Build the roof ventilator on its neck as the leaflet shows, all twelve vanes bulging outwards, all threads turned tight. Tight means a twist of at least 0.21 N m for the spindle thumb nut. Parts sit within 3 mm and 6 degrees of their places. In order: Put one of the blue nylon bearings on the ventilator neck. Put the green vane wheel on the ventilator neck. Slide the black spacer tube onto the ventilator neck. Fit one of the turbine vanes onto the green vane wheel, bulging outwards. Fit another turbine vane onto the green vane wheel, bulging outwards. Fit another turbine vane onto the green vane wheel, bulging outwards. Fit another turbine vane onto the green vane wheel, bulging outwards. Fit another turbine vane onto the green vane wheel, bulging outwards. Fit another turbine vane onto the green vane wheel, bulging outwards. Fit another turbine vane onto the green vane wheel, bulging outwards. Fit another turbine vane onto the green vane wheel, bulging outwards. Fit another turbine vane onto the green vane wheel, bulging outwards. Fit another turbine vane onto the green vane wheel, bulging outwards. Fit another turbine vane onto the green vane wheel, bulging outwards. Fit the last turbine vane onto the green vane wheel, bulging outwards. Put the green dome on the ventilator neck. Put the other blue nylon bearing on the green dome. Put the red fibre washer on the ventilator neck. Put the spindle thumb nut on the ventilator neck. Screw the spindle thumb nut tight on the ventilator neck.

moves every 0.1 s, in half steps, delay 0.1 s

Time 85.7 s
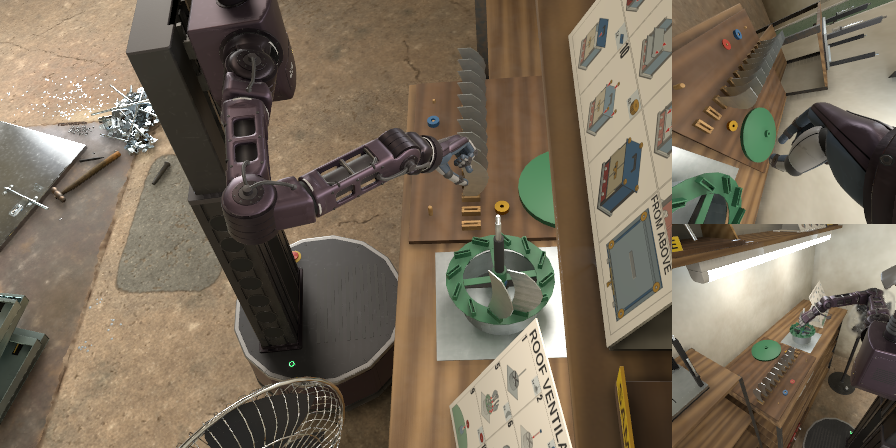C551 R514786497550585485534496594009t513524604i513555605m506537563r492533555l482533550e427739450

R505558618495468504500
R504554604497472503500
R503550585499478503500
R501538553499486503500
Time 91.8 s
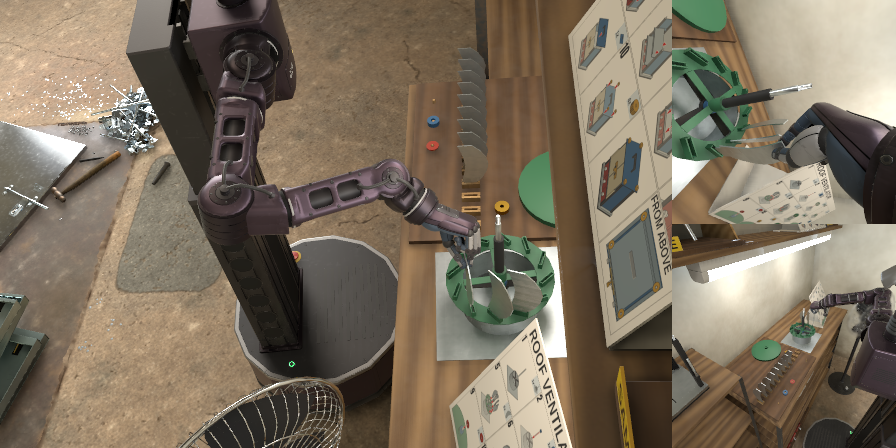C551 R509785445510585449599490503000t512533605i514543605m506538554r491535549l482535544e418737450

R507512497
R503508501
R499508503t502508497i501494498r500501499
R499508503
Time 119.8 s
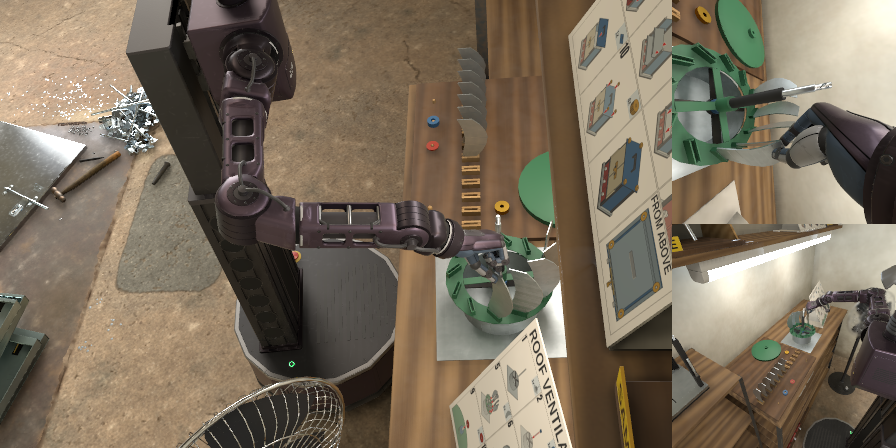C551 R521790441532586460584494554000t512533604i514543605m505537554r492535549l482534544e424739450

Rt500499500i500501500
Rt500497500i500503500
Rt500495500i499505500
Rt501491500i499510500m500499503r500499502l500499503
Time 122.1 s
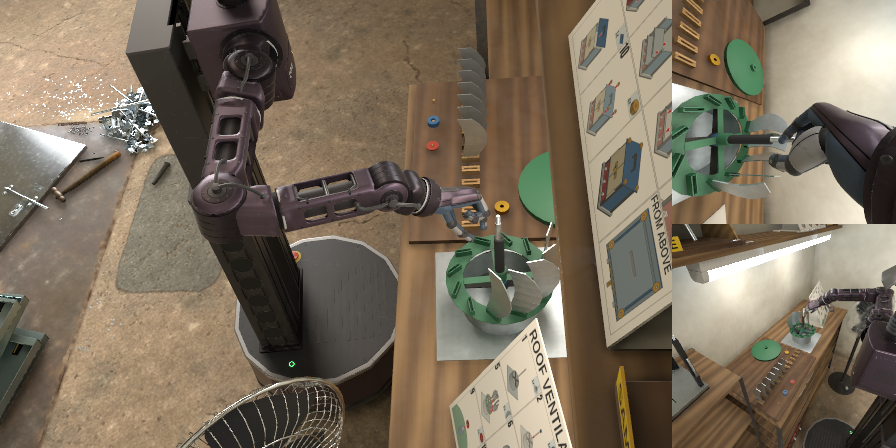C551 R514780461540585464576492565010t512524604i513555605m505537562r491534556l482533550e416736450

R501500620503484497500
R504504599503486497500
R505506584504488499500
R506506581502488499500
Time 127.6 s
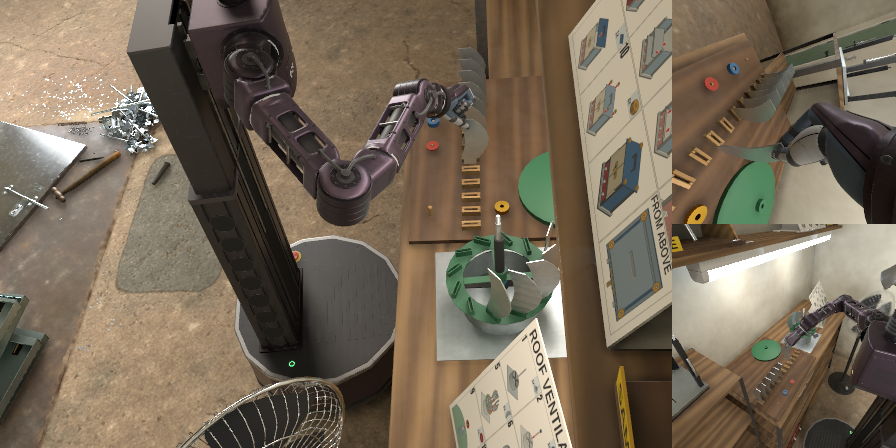C551 R518794536548587490523499597000t512533605i514542605m505537555r492535549l482534544e460749461

R479446373502544499500t502511497
R474454371501548497500
R471458370501550497500
R470464377499550496500
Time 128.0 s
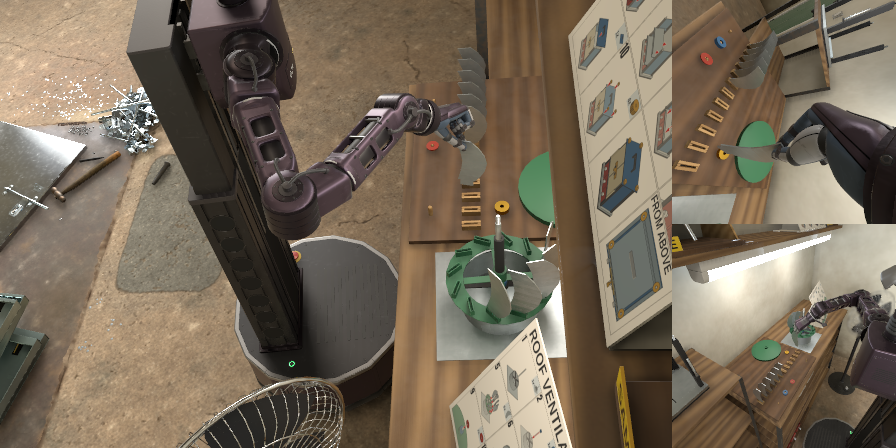C551 R514784511544587478549497587000t512533605i514543605m505537555r492535548l482534544e439742452

R471468385499548496500
R475472396499544496500
R477476408500538496500e432492501
R478480410500538496500t503511496
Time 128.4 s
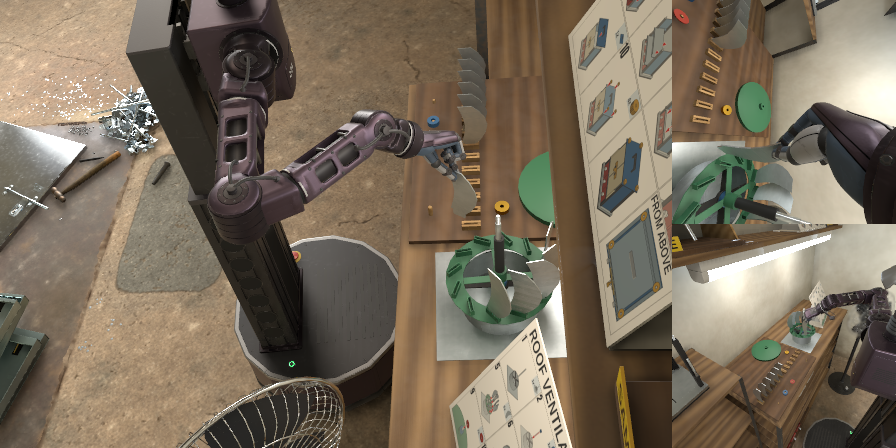C551 R508777488537586466574495567000t512533605i514543605m505537555r492535548l482534544e421737450

R477480402500542496500
R476480389499548496500
R476480376499552496500
R481488372499554496500e468498506
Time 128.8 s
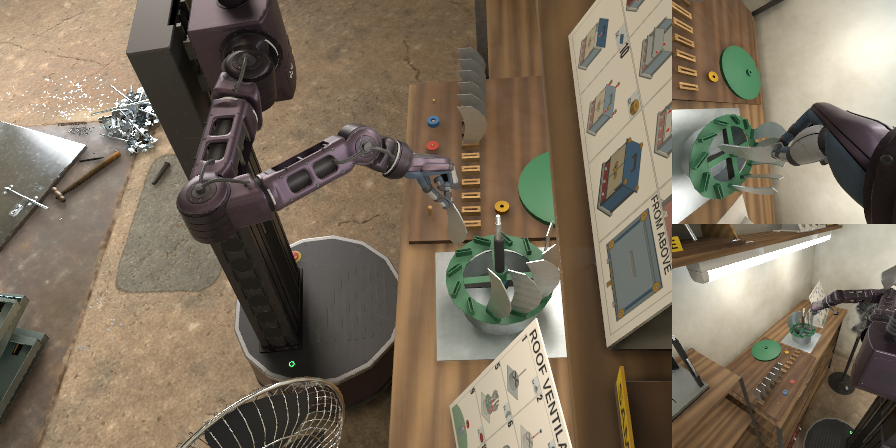C551 R503773468529586457589492545000t513533605i514543605m505537555r492535548l482534544e409736451

R491500377500552494500e484508502
R509520400500544494500
R526542430499532496500
R541554467497520499500
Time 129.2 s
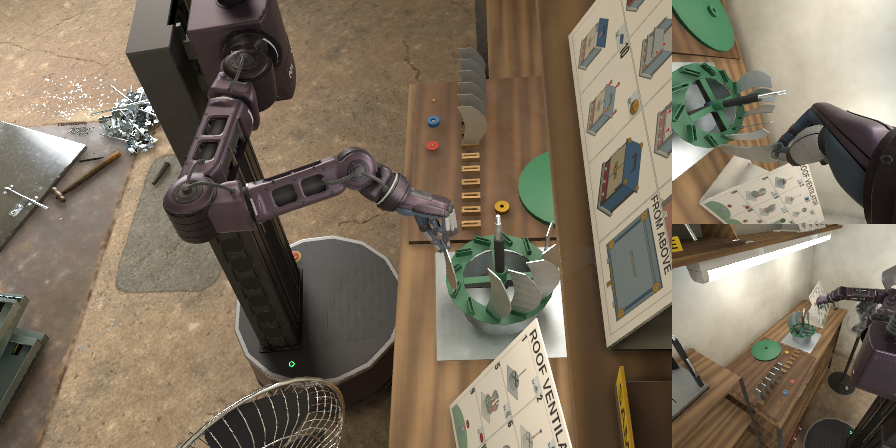C551 R501773444516585450599489513000t513533605i514543605m505537555r492535548l482534544e405737451

R544556498497512499500
R538542522499508498500
R526524535
R513510534
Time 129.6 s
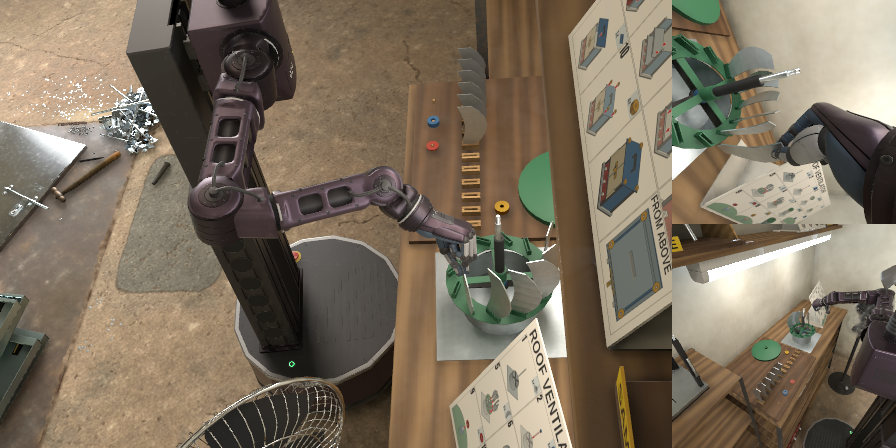C551 R508783441511585448599488502000t513533605i514543605m505537555r492535548l482534544e415738450

R505504524
hold
R502500506
hold
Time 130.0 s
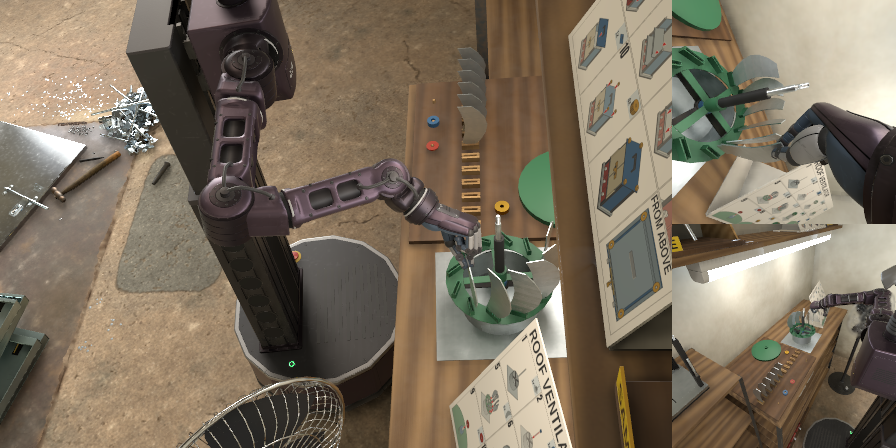C551 R510785445511585448599488501000t513533605i514543605m505537555r492535548l482534544e418739450

hold
hold
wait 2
R501500502500504504500
R503500503502506510500
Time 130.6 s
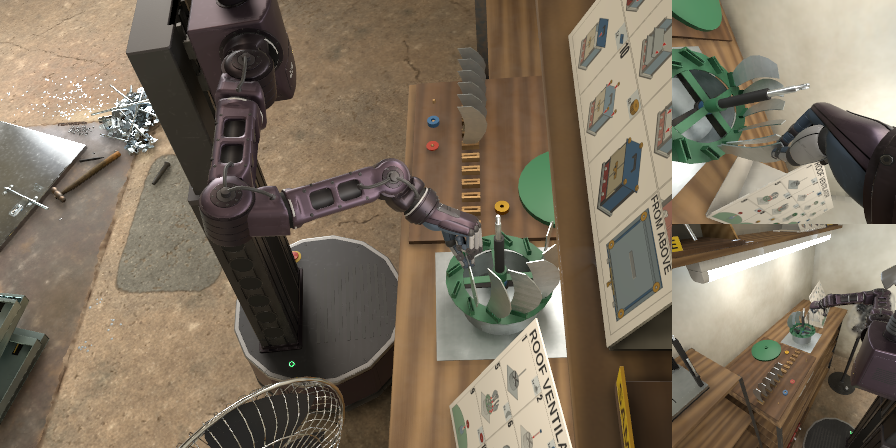C551 R510785445511585448599488501000t513533605i514543605m505537555r492535548l482534544e418739450

R503502503501508513500
R504500505502508510500
R501500504500506506500
hold
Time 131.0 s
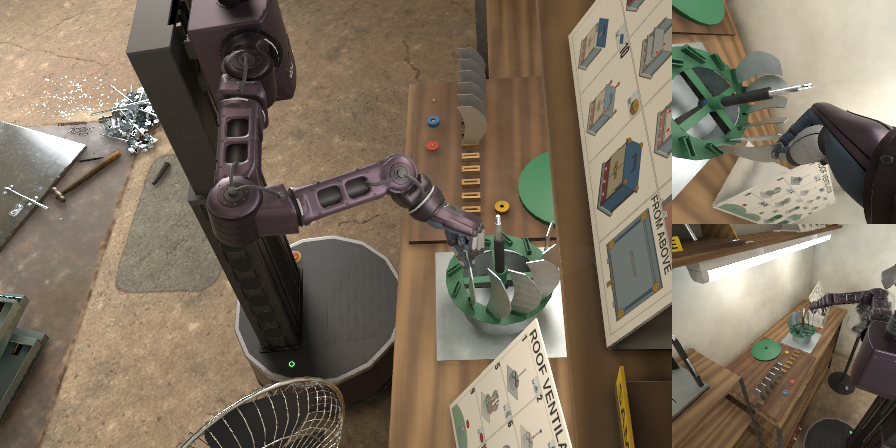C551 R510785445503586448600494497000t513533605i514543605m505537555r492535548l482534544e421739450

R501500502
hold
hold
hold
hold
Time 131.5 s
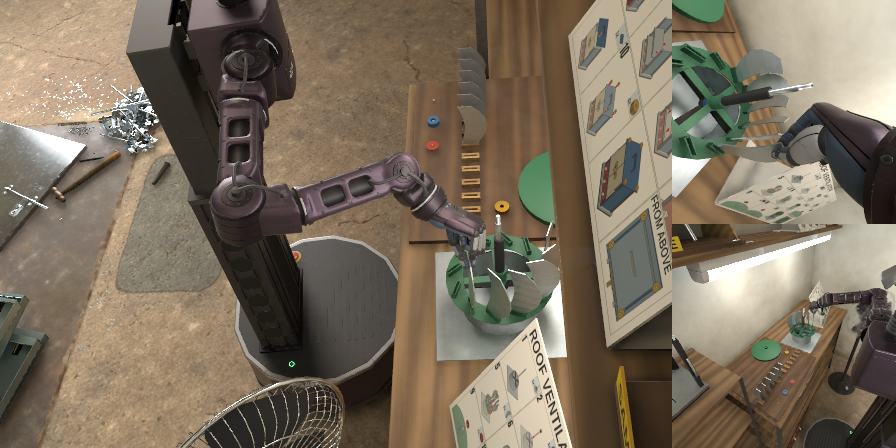C551 R510785445502586448600495496000t513533605i514543605m505537555r492535548l482534544e422739450

hold
R500498504
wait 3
R501500502
R501502502
R501506502
R501506502500502500500
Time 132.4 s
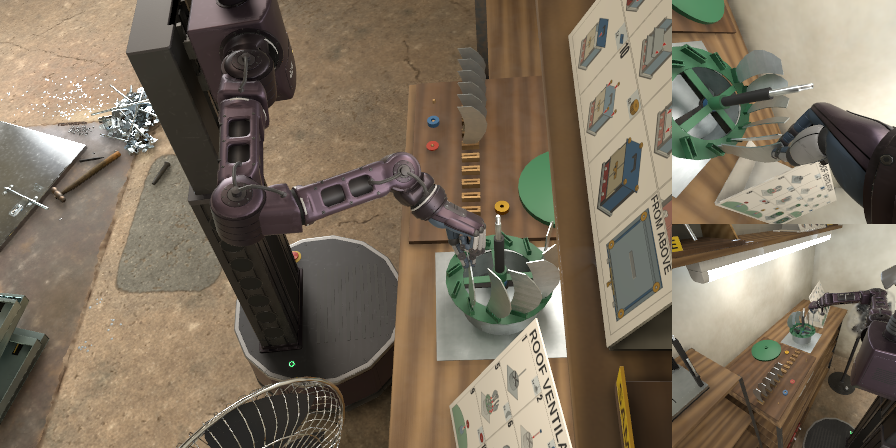C551 R510785445502586448600495496000t513533605i514543605m505537555r492535548l482534544e422739450

R499508503
R499508503
R499510503
R499512503
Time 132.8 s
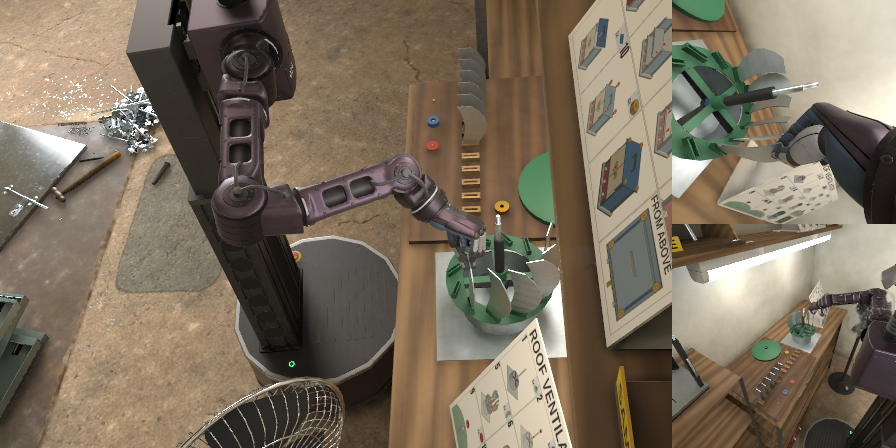C551 R510787446501586449600495495000t513533605i514543605m505537555r492535548l482534544e423739450

R499512503
R499512503
R501510502
R501508502
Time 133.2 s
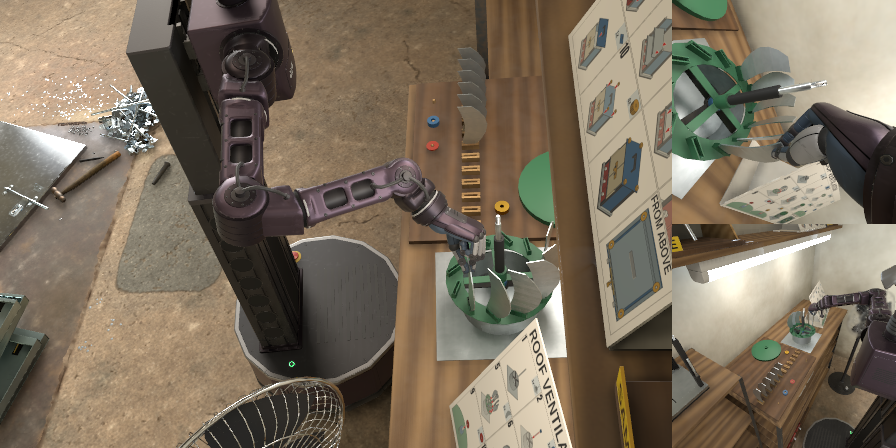C551 R510789445501586449600495495000t513533605i514543605m505537555r492535548l482534544e423739450

hold
hold
R499500503
hold
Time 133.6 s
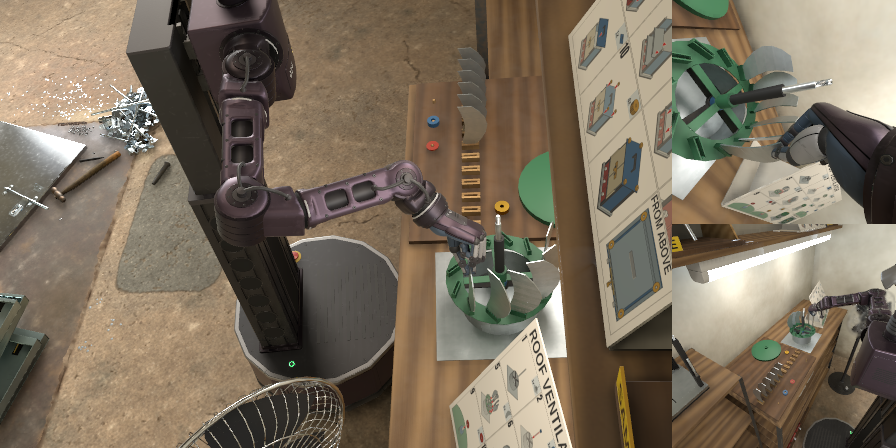C551 R510790445501586449600495495000t513533605i514543605m505537555r492535548l482534544e423740450

hold
hold
R505498502500496500500
R511498502500494500500
R515498499500486500500
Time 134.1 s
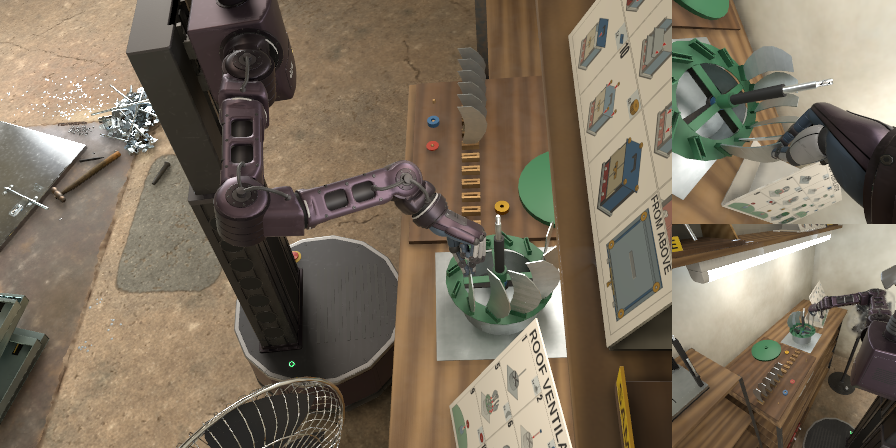C551 R510791445502586449600495495000t513533605i514543605m505537555r492535548l482534544e423740450

R516500496500480500500
R516500492500470500500
R518500491500466500500
R517498489500462500500
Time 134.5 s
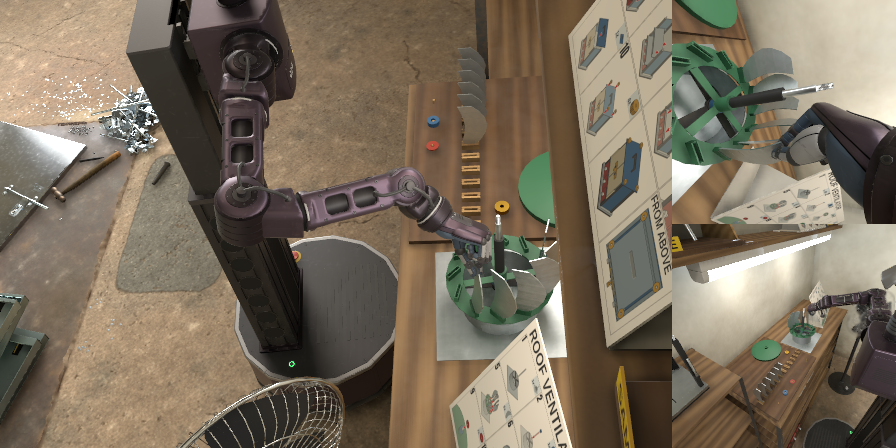C551 R513791444508586449600496508000t513533605i514543605m505537555r492535548l482534544e423739450

R520498490500460500500
R519500493500462500500
R519500495499466498500
R516498496499472498500
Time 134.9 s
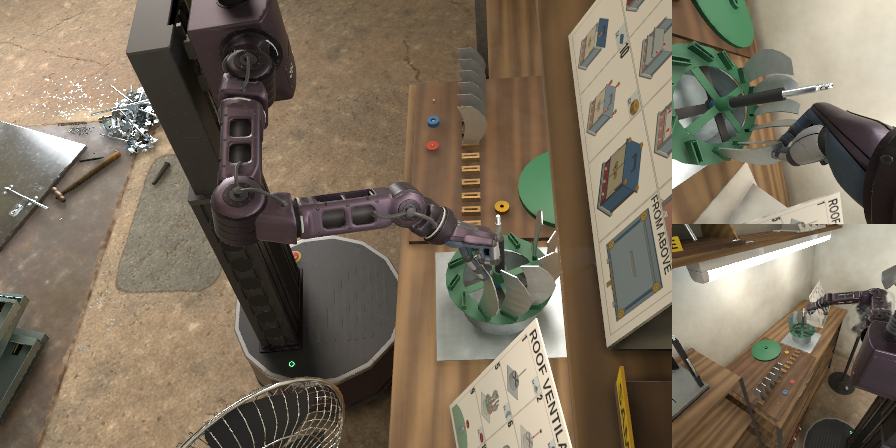C551 R517791442520586453594496533000t513533605i514543605m505537555r492535548l482534544e422739450

R512498498500478500500
R506498500500488500500
R501500502t502509497i500495498
R499500503t501503499i500499499
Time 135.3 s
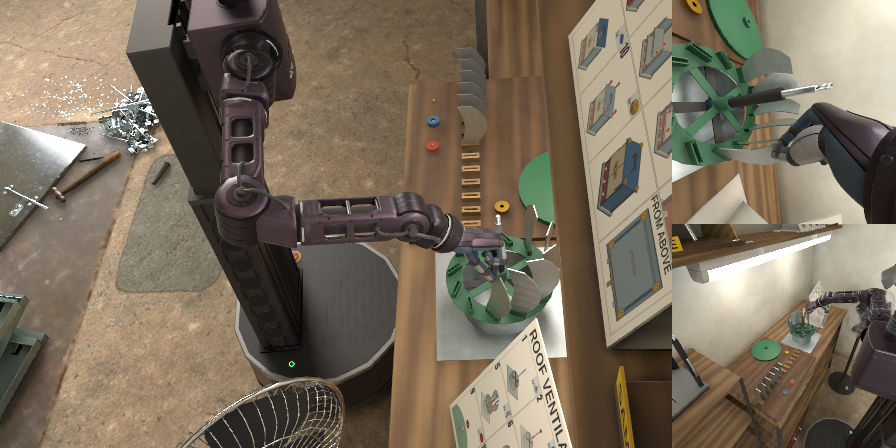C551 R520790441527586457589496546000t513533605i514543605m505537555r492535548l482534544e424739450

Rt500499500i500501500
Rt500497500i500504501
Rt501496500i500506501
Rt500491499i498515500m500499503r500499502l500499502
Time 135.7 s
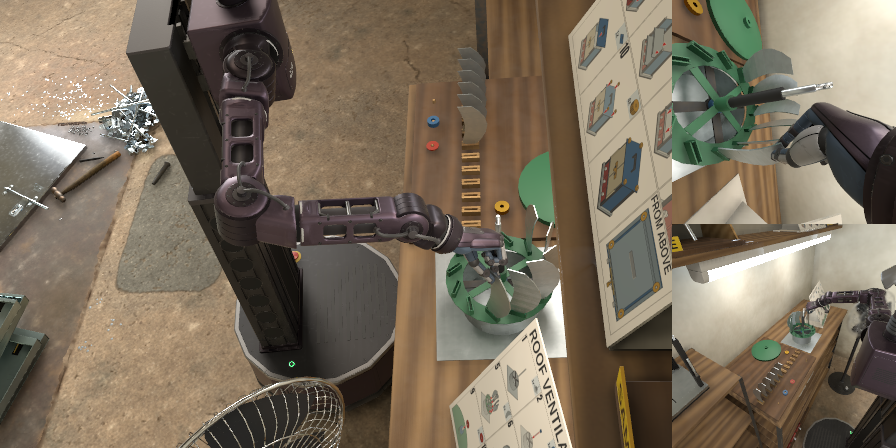C551 R520791441527586457588495546000t512530605i514543605m505537555r492535548l482534544e423739450

Rt500493499i498512499m500500505r500498503l501498503
Rt500497500i499506499m500500505r500499505l500499504
Rt500501500m500500502
Rm500500502r500501503l500500502
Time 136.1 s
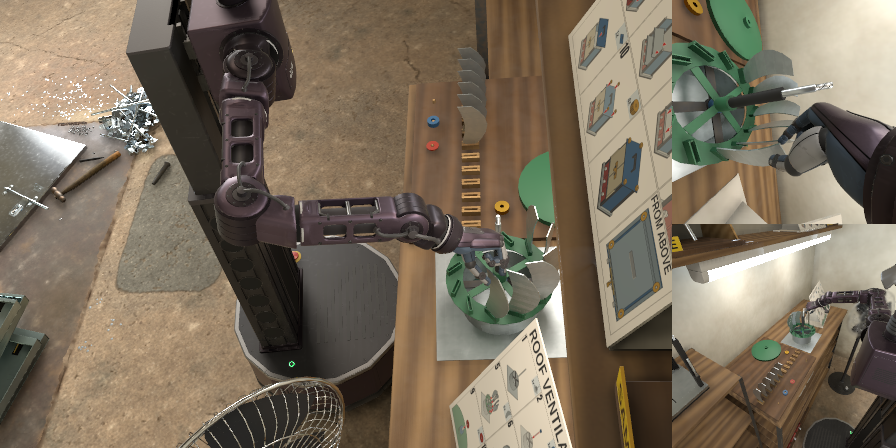C551 R520791441527586457588495546010t512523605i513554605m505537559r492534552l482533547e423739450

Rm500500502r500500502
Rl500500501
Rl500500501
Rm500500501
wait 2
R499482503
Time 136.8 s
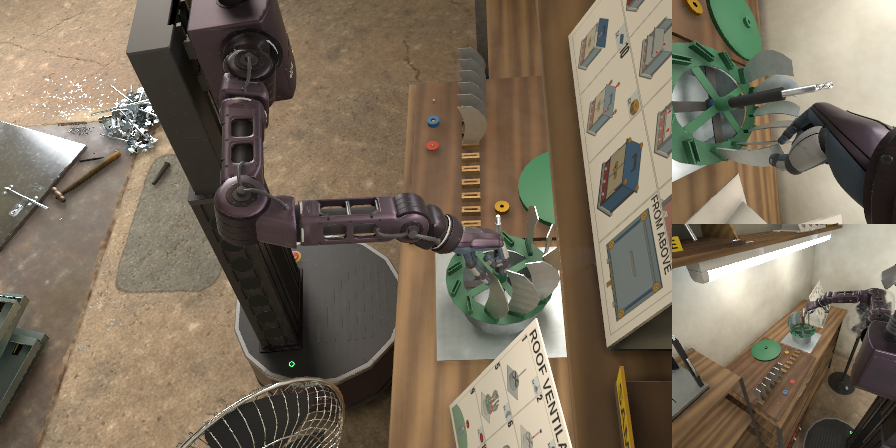C551 R520791441527586457589495546008t512525605i513554606m506537562r492534555l482533550e423739450

R498464505500498500500t500499500i500501500
R490456523500492500500
R479460545499486498500
R470464578499478498500
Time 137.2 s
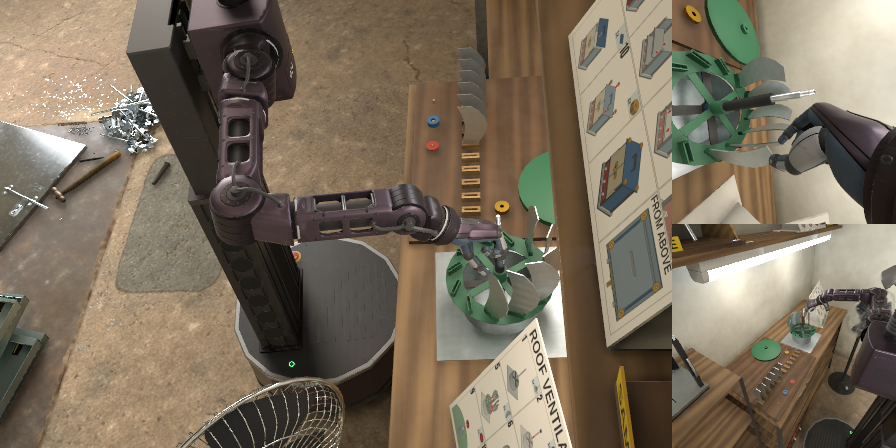C551 R519785443529586457587495549009t512524605i513555606m506537562r492534555l482533550e422739450

R465464604501474497500e463498499
R474474626501470497500
R486484636503470497500
R498494640503472497500
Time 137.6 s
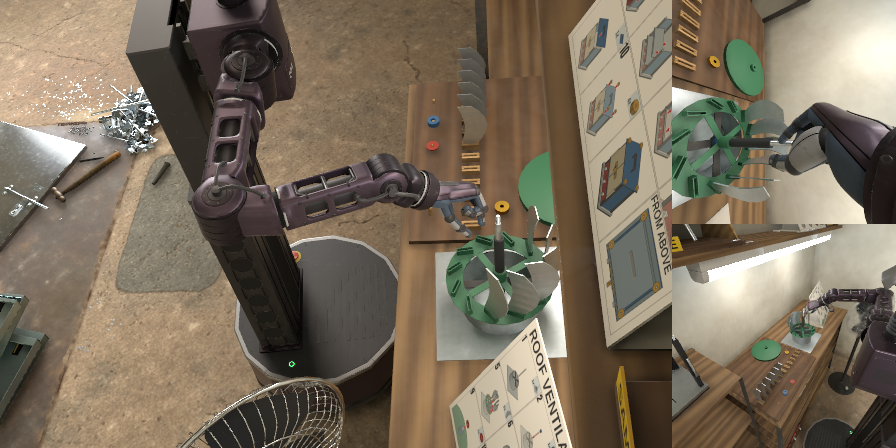C551 R513779463537585463577494563009t512524605i513555606m506537562r492534555l482533550e416738450

R506500633504476499500
R508504615502480499500
R509504595502484499500
R507506591502484499500
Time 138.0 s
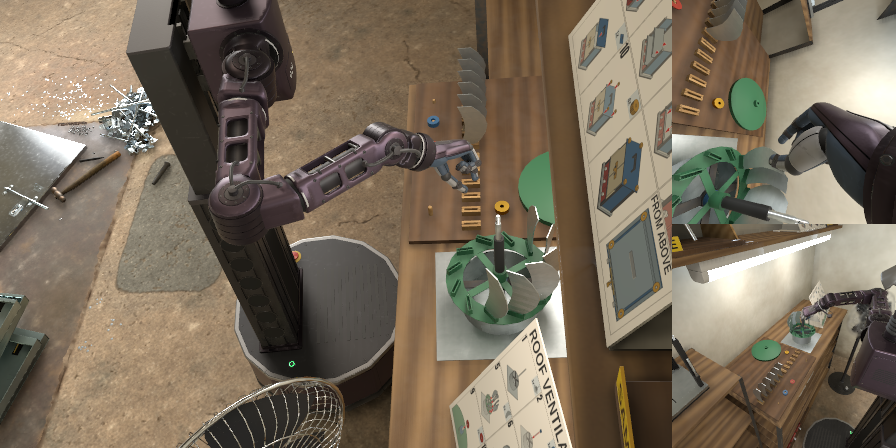C551 R515779487543585470567492574009t512524605i513555606m506537562r492534555l482533550e422739450

R508508600502482499500
R511512616500478500500
R512518631500474500500
R511526639498470501500e604520526
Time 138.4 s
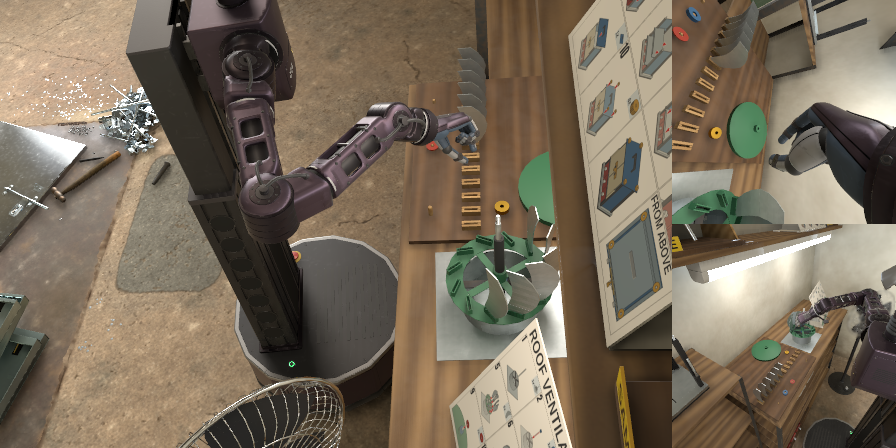C551 R516780506547585476557491582009t512524605i513555606m506537562r492534555l482533550e434741451

R509532640496468501500e611520538
R507538635494466502500e609524548
R505546635495464504500e609530561
R504554633495462504500
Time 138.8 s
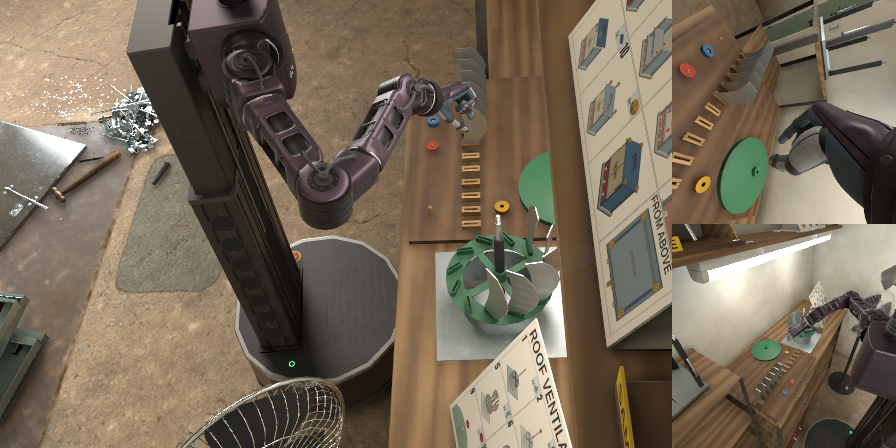C551 R518787533550585484539494592009t512524605i513555606m506537562r492534555l482533550e455745458

R504556627493462505500
R502552611493466505500
R501546592495472504500
R499538558497482503500
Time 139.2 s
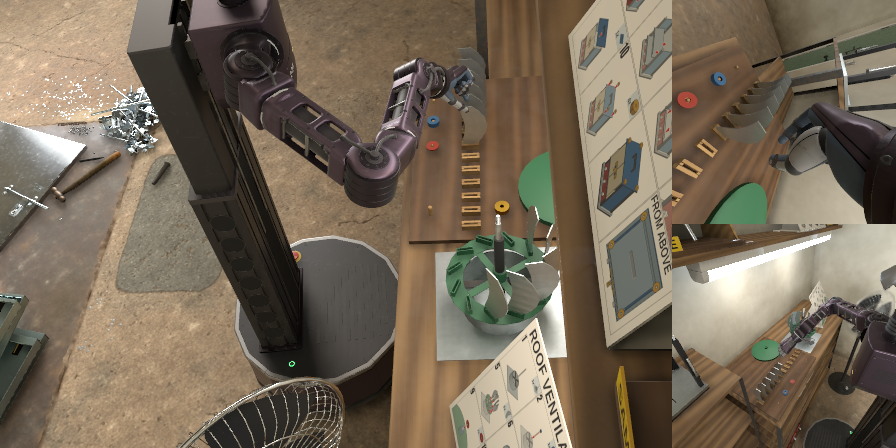C551 R519797556550586492516499599009t512524605i513555606m506537562r492534555l482533550e474752472

R499528530
R497516510500498500500
R498508505
hold
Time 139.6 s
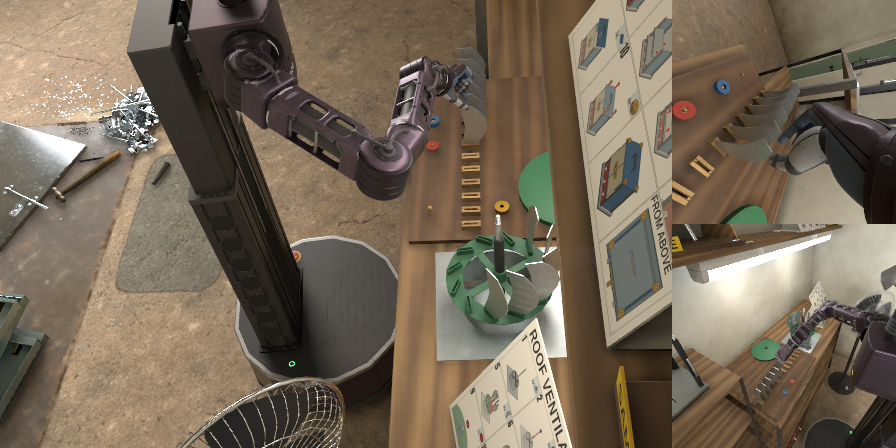C551 R519803562549587495510500599009t512524605i513555606m506537562r492534555l482533550e479755478

hold
hold
R498514501
R500528500t500506500i500494500
R499536498
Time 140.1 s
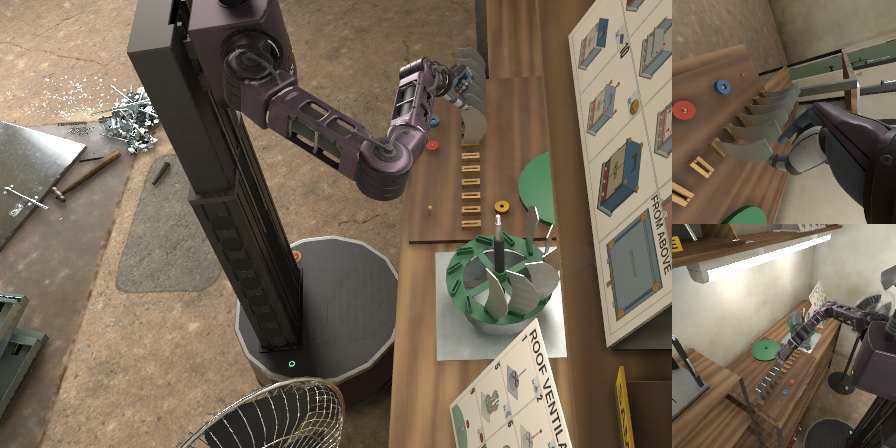C551 R519803562549587495510500599009t512524605i513555606m506537562r492534555l482533550e478756478

R500530500t500506500i500493500
R498520501t500506500i501493500
Rt500505500i501493500
Rt500506500
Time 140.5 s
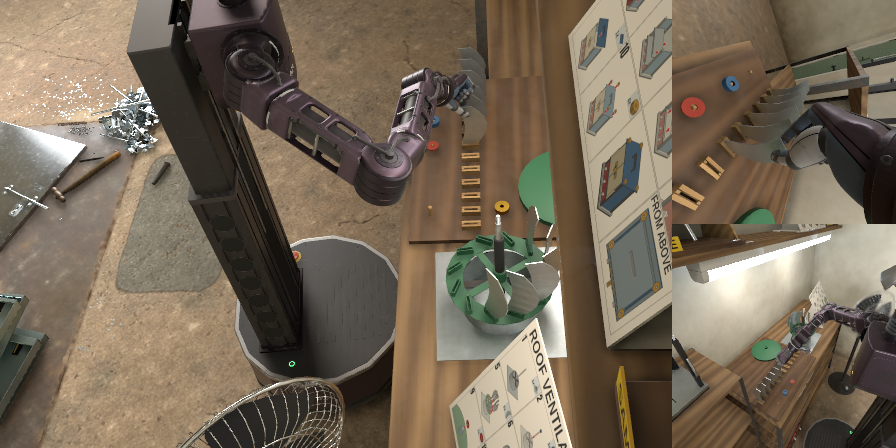C551 R520809561549587495511500599000t512531605i513547606m506537562r492534555l482533550e478760478

Rt501504499i501495499
Rt501508497i501491497m500500498r500500498l501500499
Rm500500497l501500498
Rt501509497i502490497r500500497
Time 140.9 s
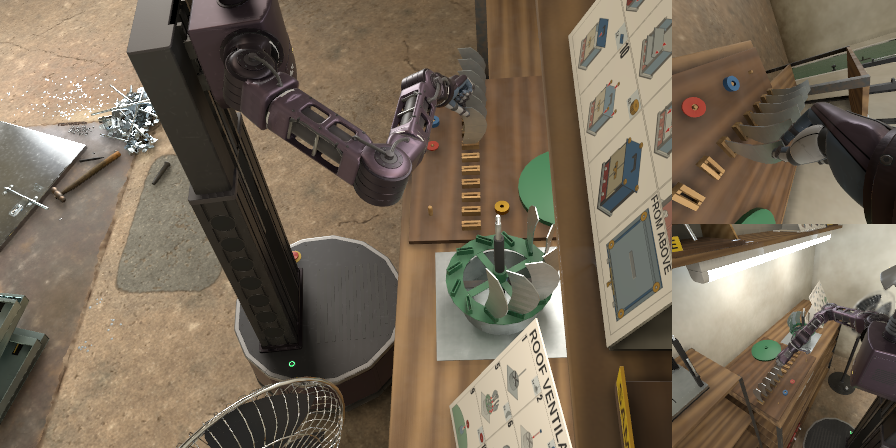C551 R519810561549587495511500599000t513533605i514544606m506537562r492534555l482533550e477760478

Rm500500497l500500498
Rr500500498l500500498
hold
Rm500500497r500500498l500500498
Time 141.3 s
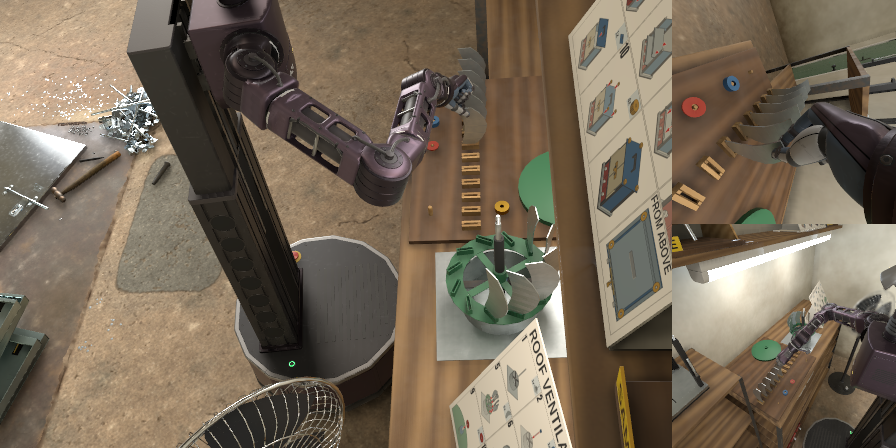C551 R519810561549587495511500599000t513533605i515543605m506537558r492534551l482533546e477760478

hold
hold
R499482503m500501498r500501499l500501499
R499464498
R498454484500502500500
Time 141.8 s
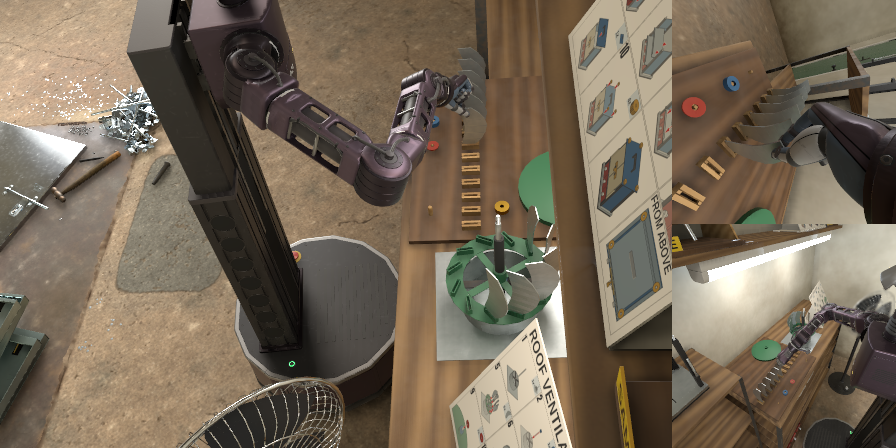C551 R519809561549587495511500599000t513533605i515543605m506537555r492534550l482533545e478759478

R497452460500508500500i501493497r499501499l500501499e481458467
R494448429501514502500
R495442403501518502500
R493438387501522502500
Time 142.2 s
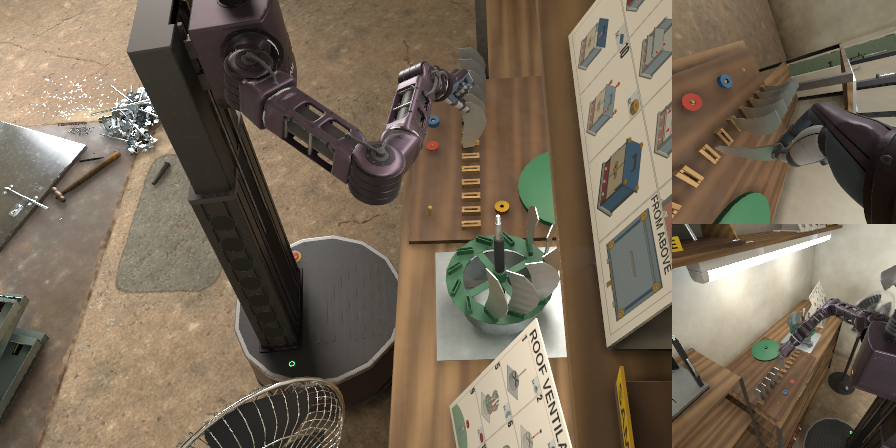C551 R519800554549587493515500599000t512532605i515542605m506538554r491535549l482535544e474752472

R490438380501526502500
R485442379500532500500
R484446375500538500500t503511496i500495498
R480454375499542498500
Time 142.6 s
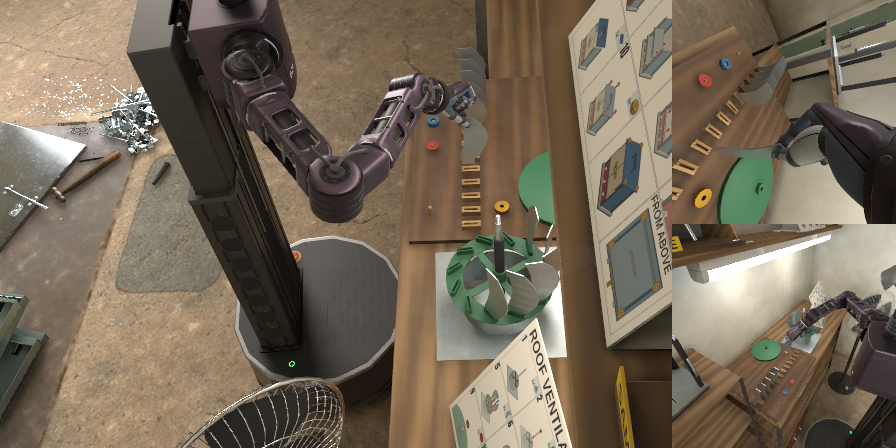C551 R518788531546588486531499595000t512532605i515542605m506538554r491535548l482535544e457744459

R474458373501544497500
R473462373501546497500
R471464374501548497500
R472470382499546496500
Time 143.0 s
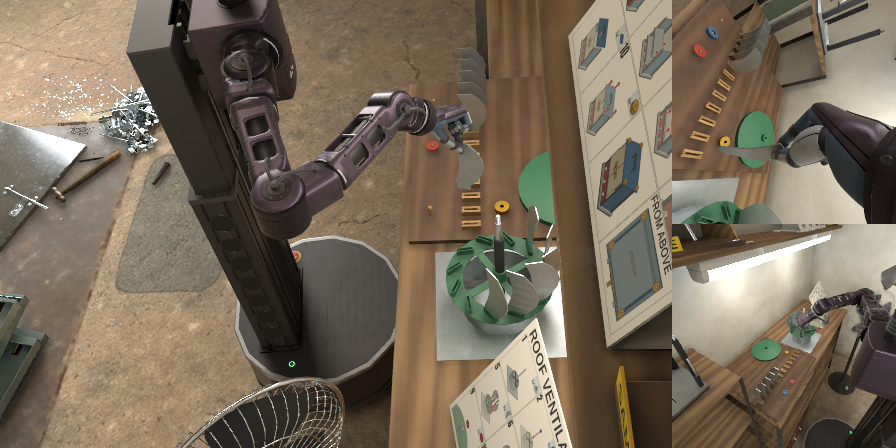C551 R513780506542587474557497582000t513532605i515542605m506538554r491535548l482535544e436740451

R472474395499544496500
R477480408499540496500
R479482414499538498500e442498499
R478482405499540496500e445504502
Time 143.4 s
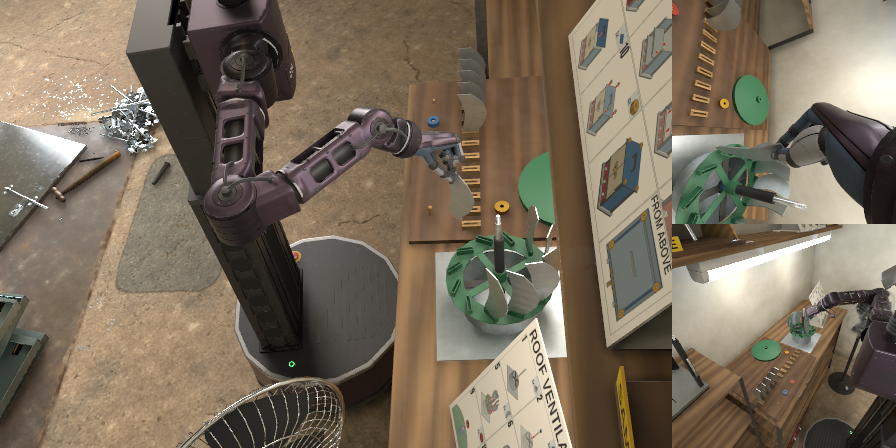C551 R507775484534586463578496562000t513532605i515542605m506538554r491535548l482535544e419738450

R476480393499546496500
R475484379500552496500
R477488374500554496500
R487500378498552494500
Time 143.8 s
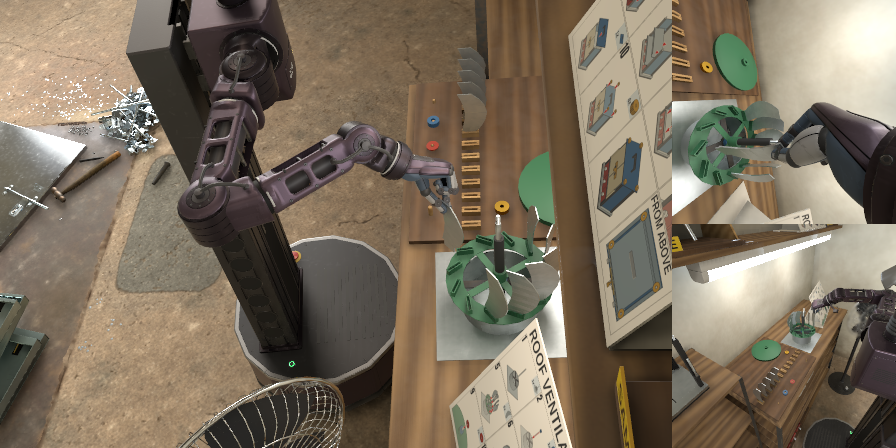C551 R503772464524586455593494537000t513532605i515542605m506538554r491535548l482535544e409739451

R499514393499546496500
R517536421499534496500
R533552453499522498500
R542558488497514499500
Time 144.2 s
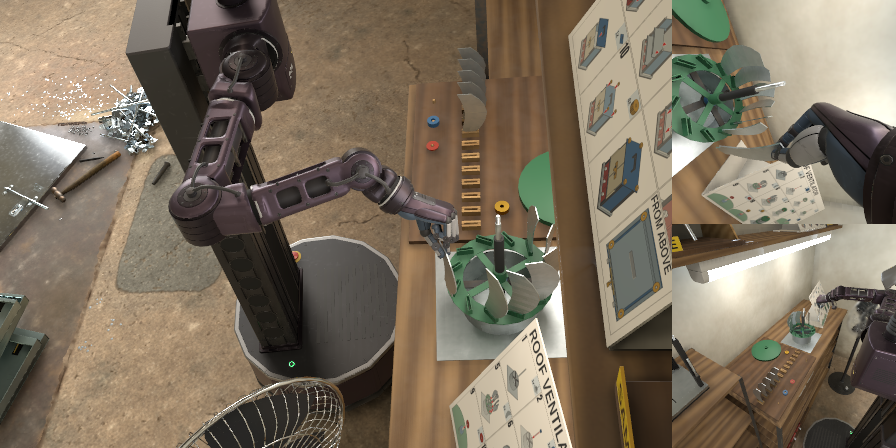C551 R501774442512585449599491507000t513532605i515542605m506538554r491535548l482535544e407738451

R542552514498508501500
R529534532498504501500
R518518536
R508504527
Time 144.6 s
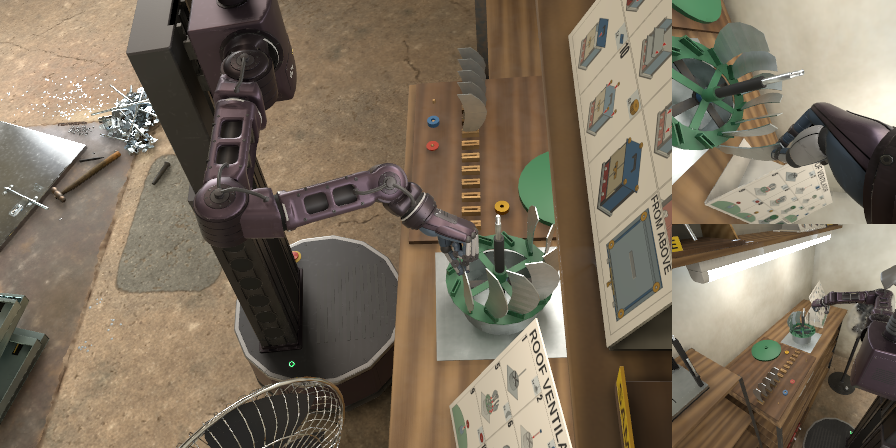C551 R508784442508585448600491500000t513532605i515542605m506538554r491535548l482535544e416739450

R505500518
hold
hold
hold
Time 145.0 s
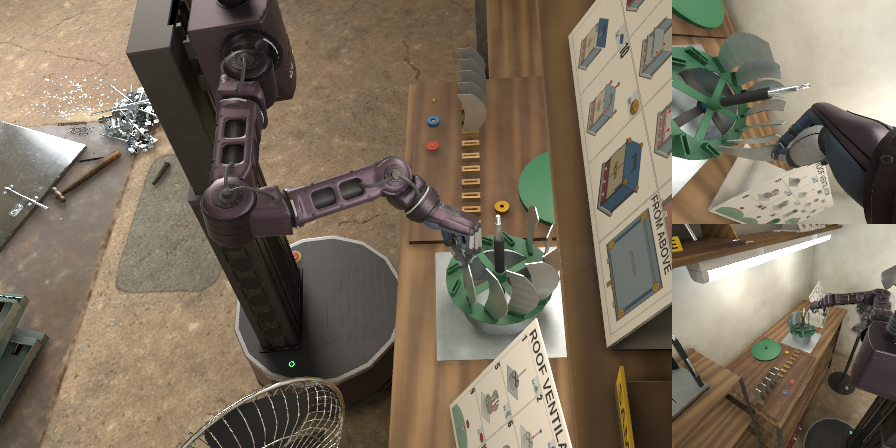C551 R509784445508585448600491500000t513532605i515542605m506538554r491535548l482535544e419739450

hold
hold
R499500503500504500500
R500502504500510500500
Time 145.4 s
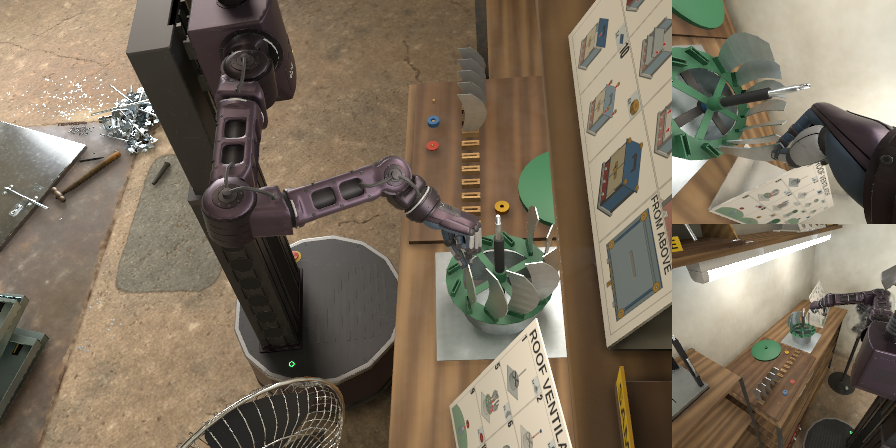C551 R509784445508585448600491500000t513532605i515542605m506538554r491535548l482535544e419739450

R501504504499514498500
R501504504499516498500
R501504504500516500500
R500502504500516500500
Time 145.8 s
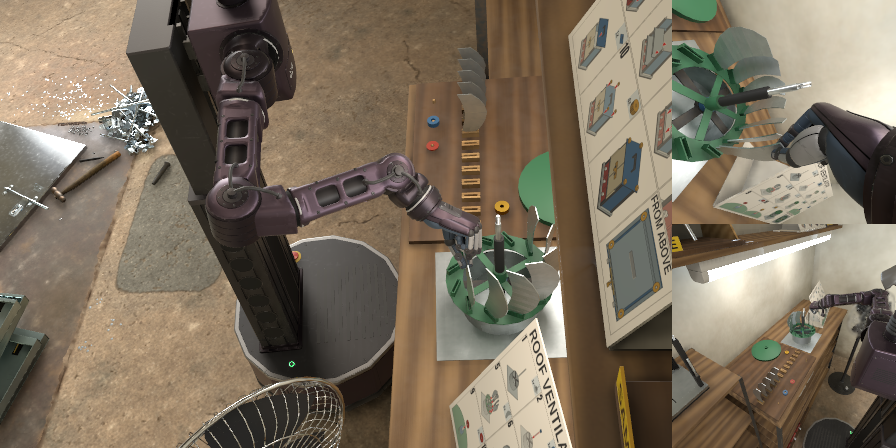C551 R509785445505585447599490492000t513532605i515542605m506538554r491535548l482535544e421739450

R501502504500514500500
R501502504500510500500
R500504504
R499506503
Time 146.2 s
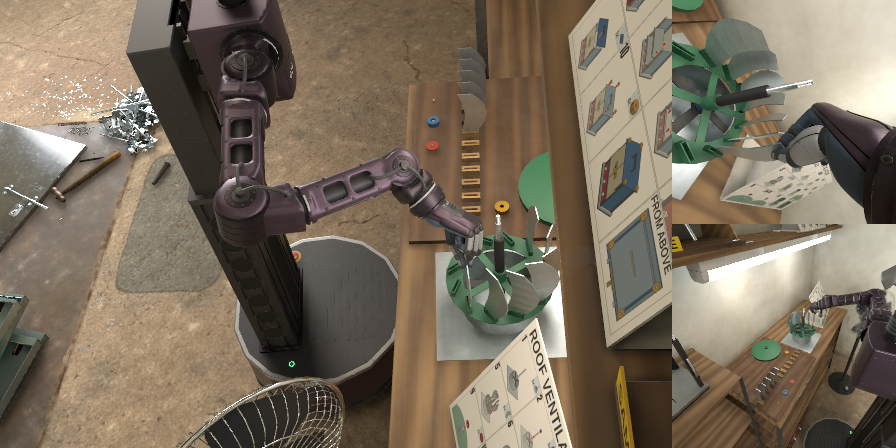C551 R509786446500585447598490483000t513532605i515542605m506538554r491535548l482535544e424740450

R499508503
R499510503
R501510502
R501512502501500502500
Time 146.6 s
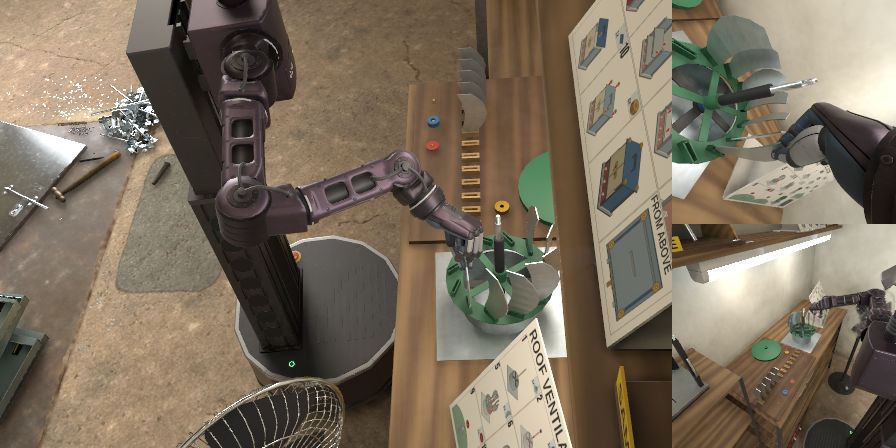C551 R509787446499585447598490483000t513532605i515542605m506538554r491535548l482535544e424740450

R503512501
R502512499503502503500
R504508499503500503500
R504506499503500503500
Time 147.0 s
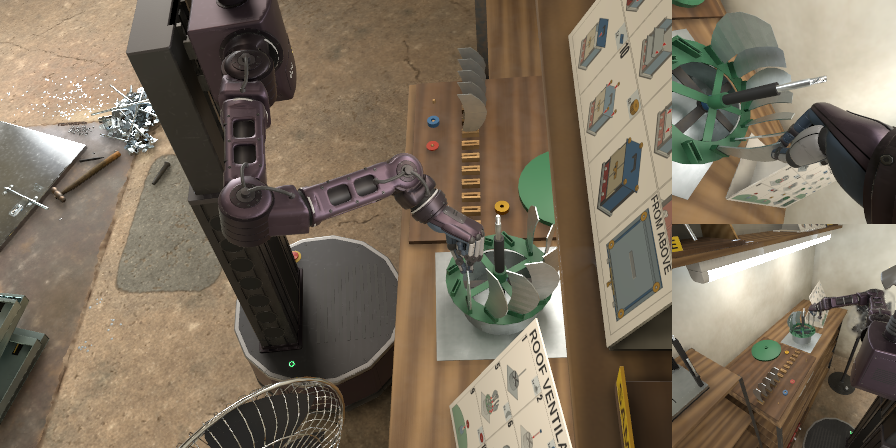C551 R510790446498586448598491482000t513533605i515542605m506538554r491535548l482535544e425740450

R502504499
hold
hold
hold
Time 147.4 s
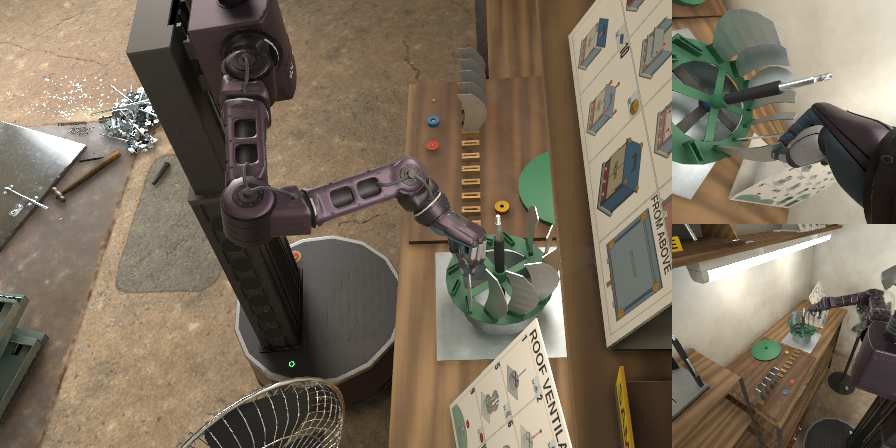C551 R510791445497586450598493482000t513533605i515542605m506538554r491535548l482535544e426740450

R505500502500498500500
R510500503500494500500
R515500499500488500500
R516498496500482500500
